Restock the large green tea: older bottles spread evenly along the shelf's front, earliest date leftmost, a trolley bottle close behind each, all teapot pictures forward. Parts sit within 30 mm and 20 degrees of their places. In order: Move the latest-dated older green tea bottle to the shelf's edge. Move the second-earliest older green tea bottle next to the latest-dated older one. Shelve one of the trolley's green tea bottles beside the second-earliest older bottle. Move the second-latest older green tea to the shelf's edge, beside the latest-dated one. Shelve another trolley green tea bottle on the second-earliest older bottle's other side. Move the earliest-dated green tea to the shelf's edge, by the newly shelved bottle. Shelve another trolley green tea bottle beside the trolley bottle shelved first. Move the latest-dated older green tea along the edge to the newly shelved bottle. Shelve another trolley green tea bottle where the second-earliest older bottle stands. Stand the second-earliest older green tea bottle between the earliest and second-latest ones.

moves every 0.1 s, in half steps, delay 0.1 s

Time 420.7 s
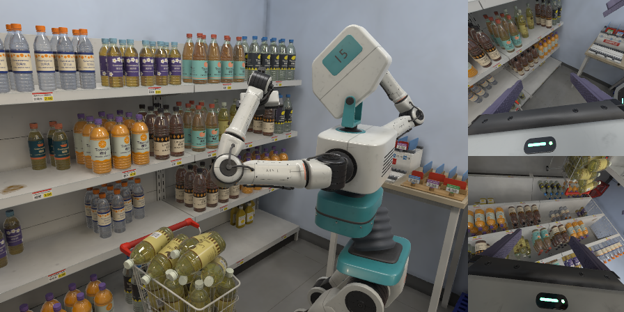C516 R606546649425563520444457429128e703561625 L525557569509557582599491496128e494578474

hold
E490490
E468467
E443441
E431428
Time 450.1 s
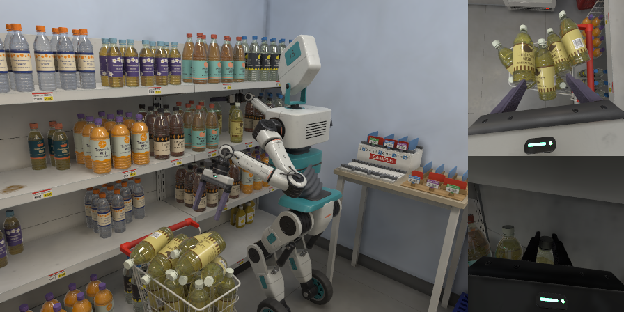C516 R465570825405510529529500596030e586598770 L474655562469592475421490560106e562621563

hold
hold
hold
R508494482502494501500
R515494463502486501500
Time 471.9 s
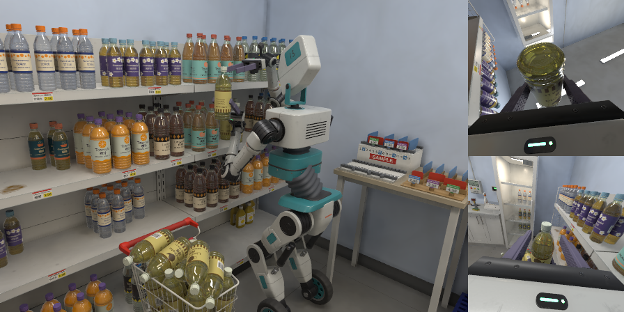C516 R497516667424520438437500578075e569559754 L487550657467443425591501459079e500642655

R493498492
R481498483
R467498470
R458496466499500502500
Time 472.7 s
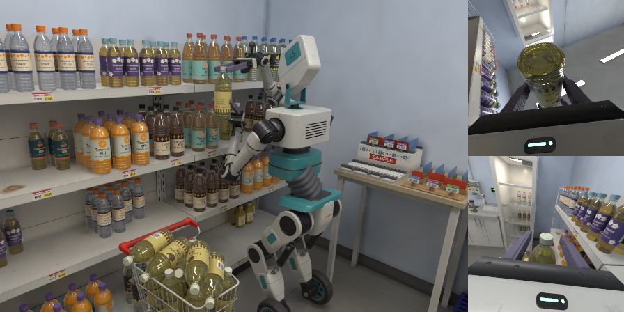C516 R484515657424520438437501577075e564555744 L487550657467443425591501459079e500642655

R493498492e502492496
hold
hold
R502500501499500502460
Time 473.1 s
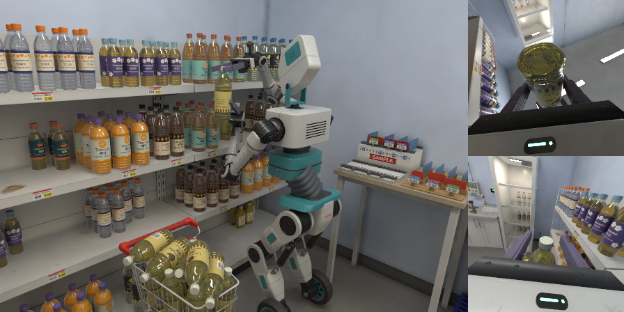C516 R482515655424519438437501577075e564553743 L487550657467443425591501459079e500642655

R502500501499500502460
R502498501500500500460
hold
R503500499500500500460
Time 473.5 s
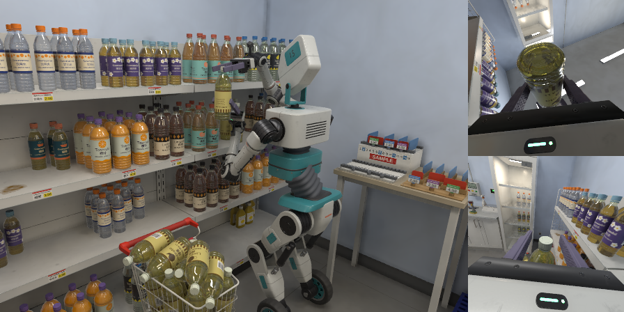C516 R482514655424519438437501577061e564553743 L487550657467443425591501459079e500642655

R503500499500500500460
R502500501500500500465
hold
hold
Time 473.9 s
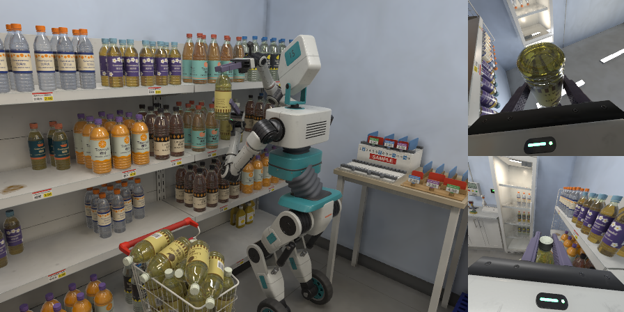C516 R482515655424519438437501577030e564553743 L487550657467443425591501459079e500642655

hold
L502498501500500500536
hold
hold
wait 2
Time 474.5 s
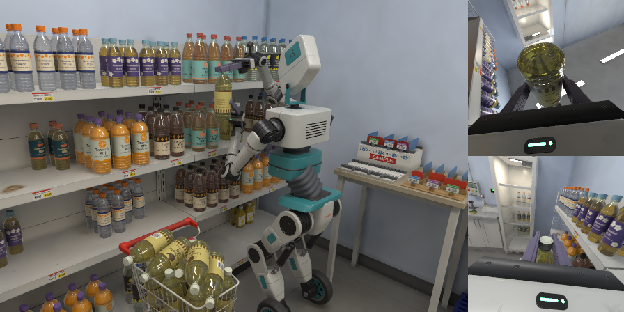C516 R482515655424519438437501577030e564553743 L487550657467443425591500459079e500642655

hold
R502490501
hold
hold
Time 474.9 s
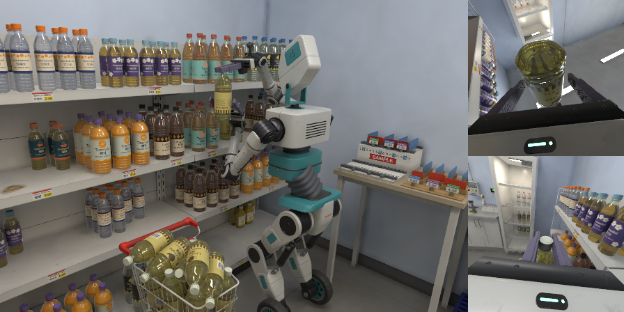C516 R482515655424519438437501577030e564553743 L487550657467443425591501459115e500642655

hold
L509512515
L517526532
L522538549
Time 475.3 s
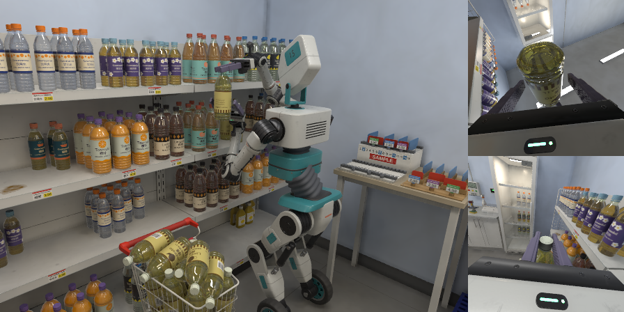C516 R482515655424519438437501577030e564553743 L488552659467443425591501459115e501642656

L527546558
L527544558
L523536547
L515520526
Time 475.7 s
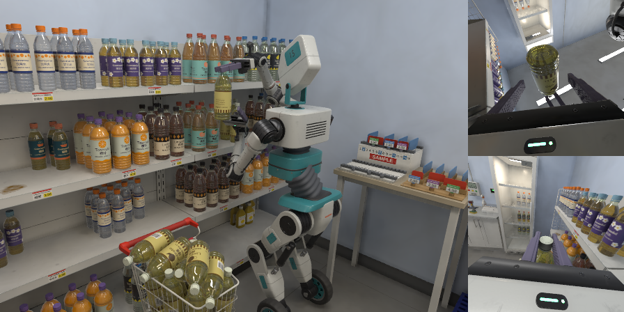C516 R482515655424519438437501577030e564553743 L493561671467442425591501459115e506643660

L505506509
hold
hold
R511502518500502500500 L494506489498498495491
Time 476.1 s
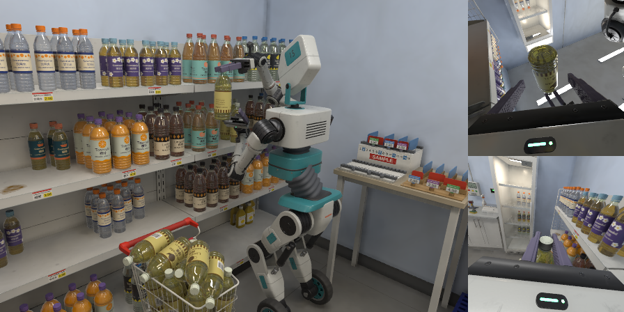C516 R482515655424519438437501577030e564553743 L494563674467443425591501459115e508643662

R522510538500504500500 L485514476497498488500
R532520565500508500500 L474526460495496478500
R542526582500508500500 L463536446493492471500e539540452
R549532592503508499500 L457540439492492468500e546542446
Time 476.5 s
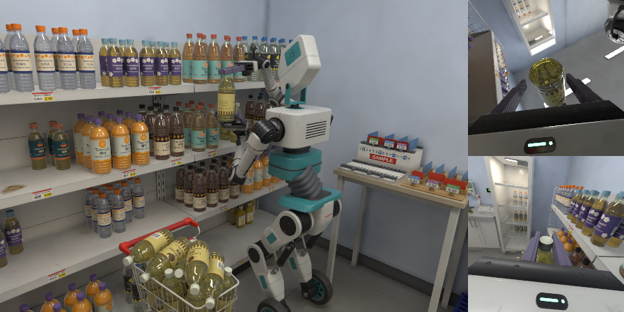C516 R487519666421518441440501580030e567557750 L490568667462445426592488462106e510646656

R550532593501510498500 L458544437491492465500e535534441
R549532592501510498500 L458544433492492464500
R547534591503510497500 L457544430492492464500e544524445
R545534595504510500500 L456544432492492464500e559522452
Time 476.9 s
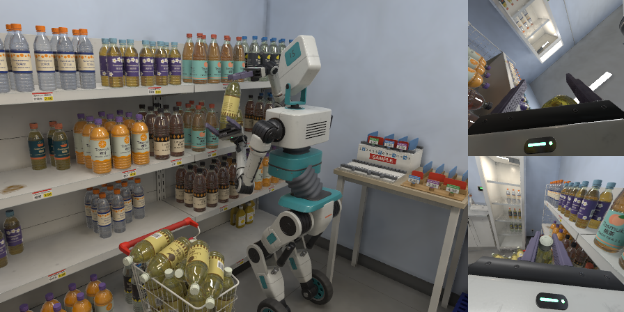C516 R498527686418518446446503584032e579567765 L480577652453451427587461470106e518654643

R548532598506510501500 L456544432492492464500e552516453
R549532596504510500500 L457544435494492464500e537510453
R550528595500510500500 L457546435494492464500
R552528589498508499500 L458546433492492464500
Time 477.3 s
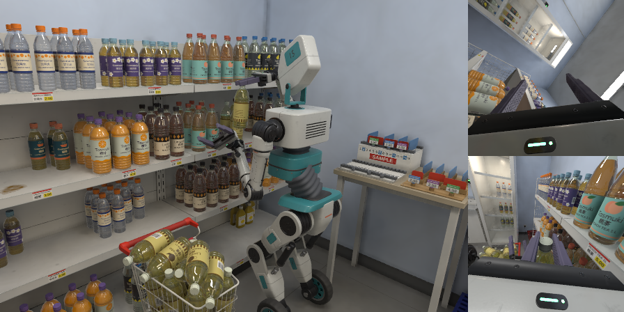C516 R508535708413520454453499588031e594577776 L470587637446460426575437479106e528658632

R547530591500510500500 L458546433492492464500
R543532590500510500500 L457546435492492464500
R547532591501510498500 L457546435492492464500
R549530592501510498500 L457546435492492464500
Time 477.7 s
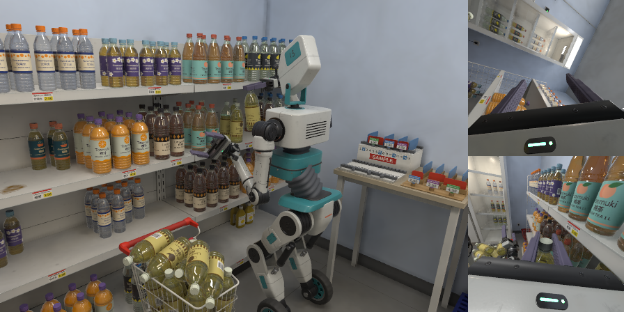C516 R519543728410519461460500592031e612589781 L460597622441470425556418488106e534658621

R547532591501510498500 L460548434492492464500e510498467
R540536592501512498500 L465550432494492464500e511496466
R531538593501518498500 L470550430495494463500e517494468
R521546595500524500500 L481552426498494462500e524494467
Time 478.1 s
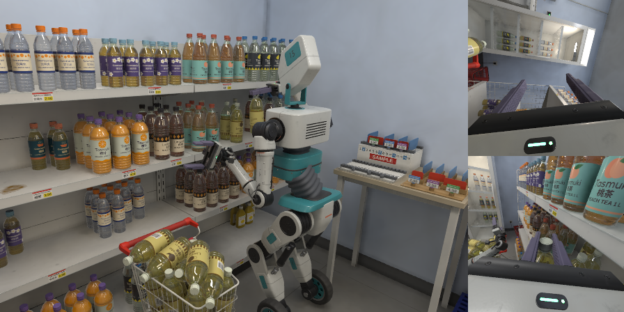C516 R528551749407520469469500595030e630599781 L452608607440482422532405497106e537658613

R512554595500530500500 L490556421499494462500
R507556595500532500500 L494556421499496462500
R504552594499532497500 L497558420499496462500
R493538593499534497500 L497558420499494462500
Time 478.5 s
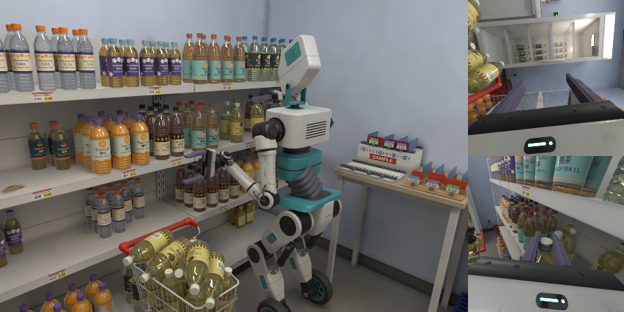C516 R531564771402520491491500600030e645606776 L450619589440498420504400499106e544656605

R480522592500534500500 L497558420500494461500
R467506584500532500500 L497558420500496461500e512486464
R455498576500530500500 L499556419499496462500e508484462
R448492567500528500500 L499556419499494462500e505484465
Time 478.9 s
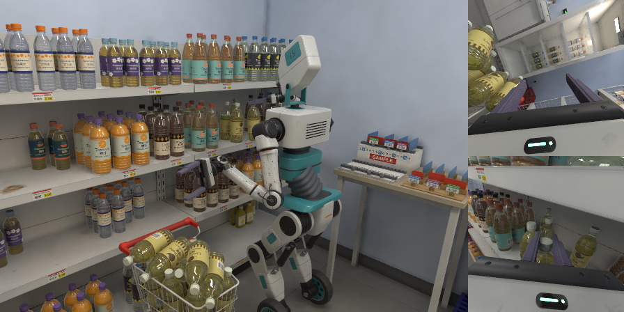C516 R525570791403520515515501599030e646608776 L449632571445514418475403500106e548653597

R444492560500524500500 L501554419499494462500e500484467
R444492556500522500500 L502552422499496462500
R445492554502522501500 L503548429501498463500
R448490553500522500500 L506538443502502466500
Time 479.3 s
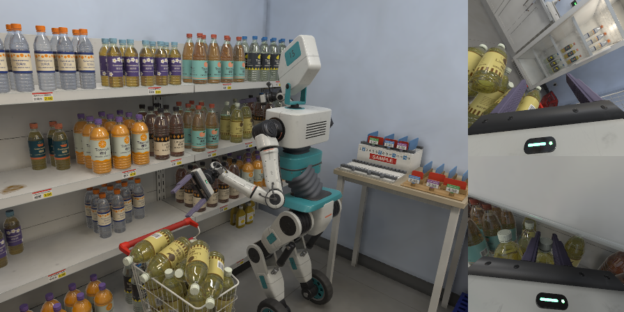C516 R513570805408520532533500594030e632607778 L449644554454528416448414500106e548649590

R451492550500520500500 L508530458507508466500
R462496536500514500500 L509522469508512467500
R476500520502510501500 L512518477508514467500
R490502507 L514516478508514467500
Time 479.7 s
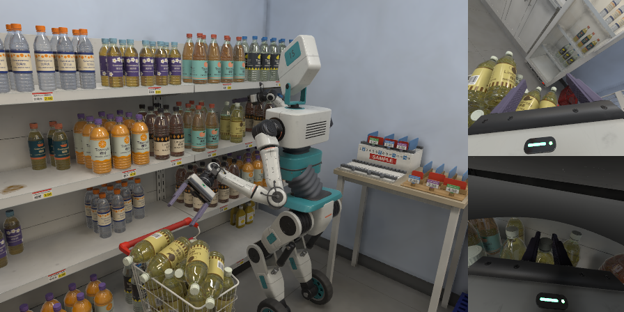C516 R503571816413520544545500589030e619606779 L451650545458544421428431501106e549645582

R498506499 L512516477508514467500
R501508498498500499500 L514516478508512467500
R498510499 L513516480509512469500
L508510488506508481500
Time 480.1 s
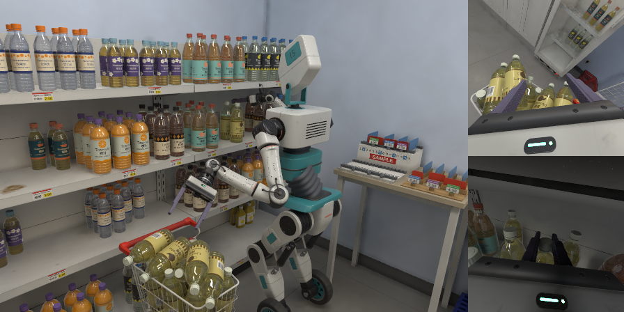C516 R503571816413519546547500588030e618607778 L454653540463559428413452505106e548640575

hold
hold
R498510499499500497530 L504502500503508488500
L509504504506518476500
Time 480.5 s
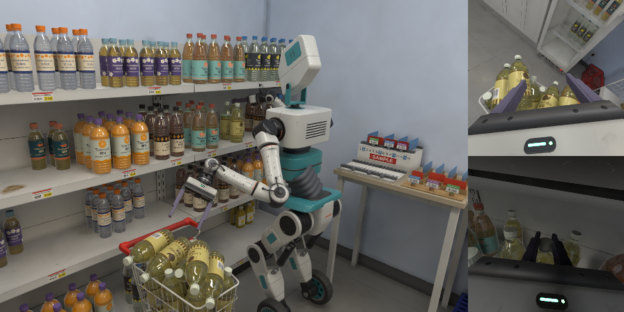C516 R503571816413519546546500589030e618607778 L455654539465563431410457507106e548638573

L508498521507524475500
L503490541506526476500
L503484552507530479500
L504484554506530481500
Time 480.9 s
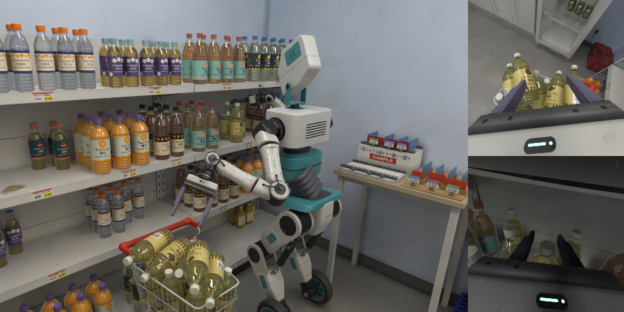C516 R503572816413520546546500589060e618608778 L456653545466573441406474523106e547633568

L504484554506530481500
L504484554509532480500
L506484555509532480500
L506484555506530481500
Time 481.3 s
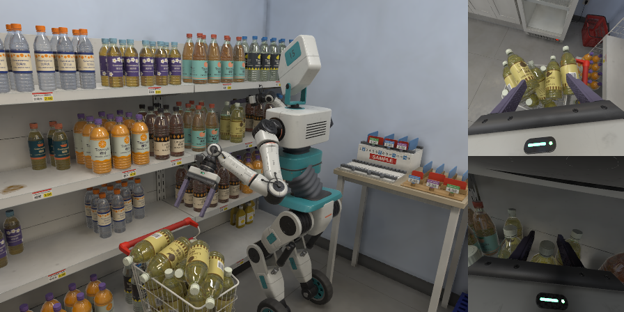C516 R503572816413520545546500589060e618607778 L457649557464581454411486544106e544629564

L506484555506530481500
L506486551508528482500
L504490539507522485500
L503492528504514491500
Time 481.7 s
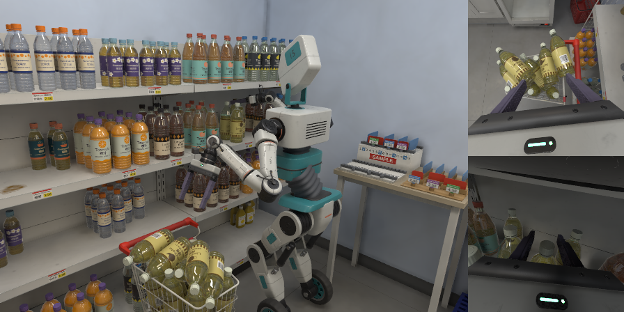C516 R503572816413520545546500589060e618607778 L459646569467588466422495563106e538626561

L502496516502508496500
hold
hold
hold
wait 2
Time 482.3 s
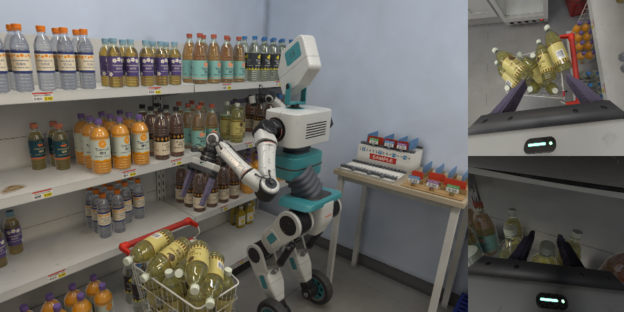C516 R503572816413520545546500589060e618607778 L459645572468589468425497567106e535625561

hold
R497500501
hold
R500500500
hold
R503500499
R513502495
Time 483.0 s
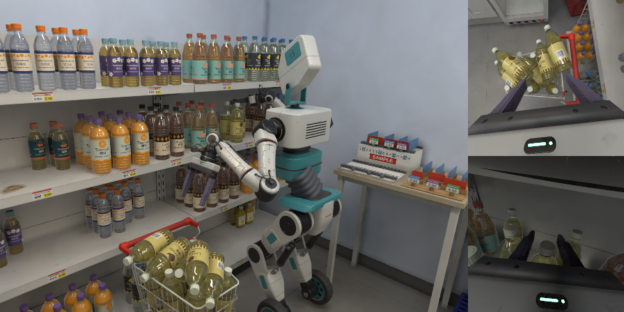C516 R502572816413520545546500589060e618607778 L459645572468589468425496567106e535625561

R523502493
R520502494
R511502496
R503500497
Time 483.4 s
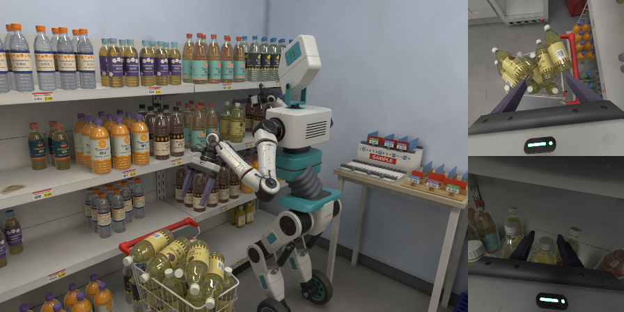C516 R506573815413520546546500589060e621608778 L459645572468589468425496567106e535625561

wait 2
R500500500500500500460
R500500500500500500460
R500500500500500500460
hold
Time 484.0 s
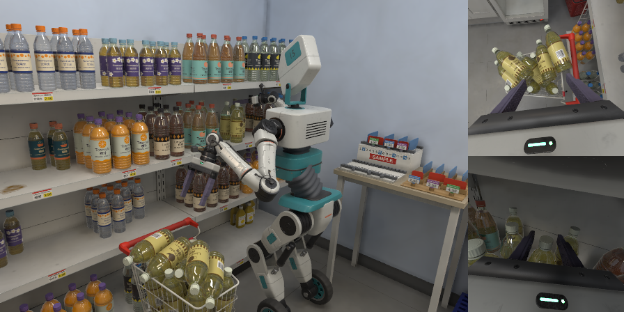C516 R507573814413520545546500589060e621608778 L459645572468589468425496567106e535625561

R500500500500500500460
R500500500500500500490
R500500500500500500490
R500500500500500500490
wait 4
R498496499
R496492500
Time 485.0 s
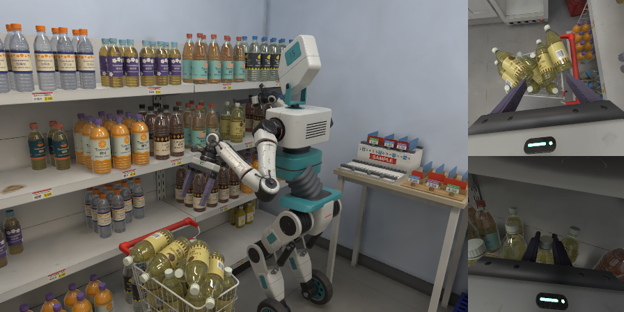C516 R507573814413520545546500589030e622608778 L459645572468589468425496567106e535625561

R484490506
R474490508
R478492505
R488496503
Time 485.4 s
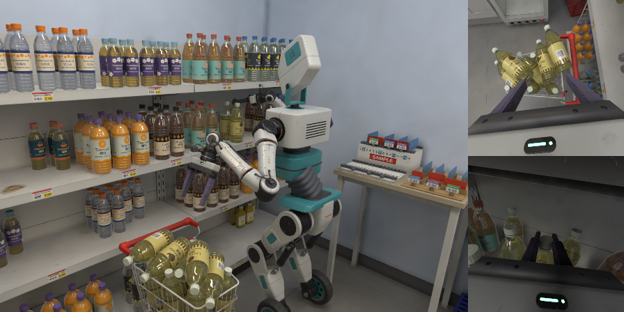C516 R503573816413521545546500589030e618607778 L459645572468589468425497567106e535625561

R497498501
R500502500
hold
R500504500500500500530
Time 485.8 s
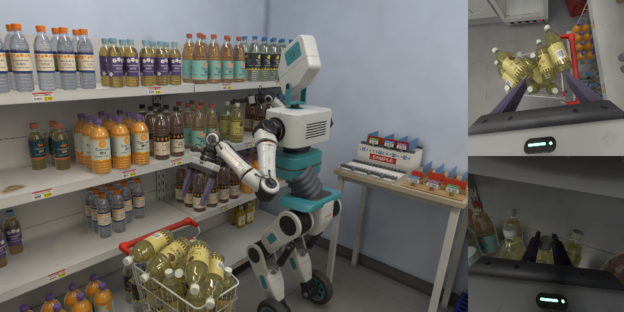C516 R502573816413520545546500589030e617608778 L459645572468589468425496567106e535625561

hold
hold
hold
hold
hold
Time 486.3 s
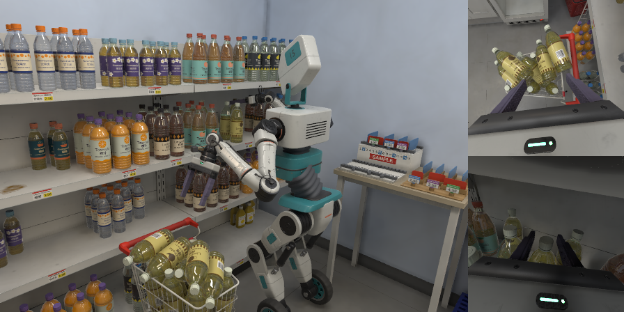C516 R502573816413520545546500589060e617608778 L459645572468589468425496567106e535625561

hold
hold
R512500492
R529500484
R549500474
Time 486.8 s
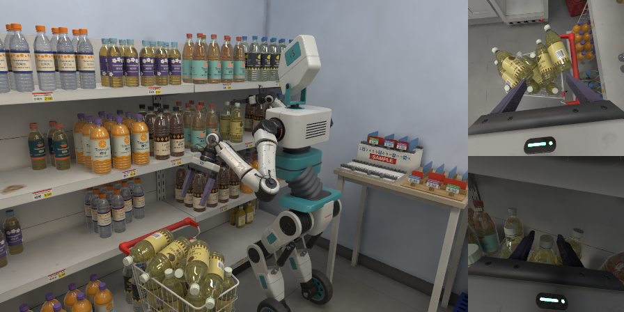C516 R503573815413520546546500589060e618608778 L459645572468589468425497567106e535625561

R564500461501498503506
R568496445504494506500
R563494432504492511500
R550494419505492513500
